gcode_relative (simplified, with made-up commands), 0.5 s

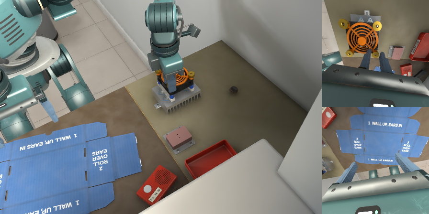R 417 13 988, 0 0 -100, 0 -100 0, 110. L 406 372 897, 1 0 -100, 99 -17 1, 25. Base. Camera 872 147 1459, -57 23 -79, 49 86 -10

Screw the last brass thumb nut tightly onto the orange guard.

T2 G91 G1 X0.8 Y0.3 Z0.1 A0.3 B0.1 C-57.9 S8.3
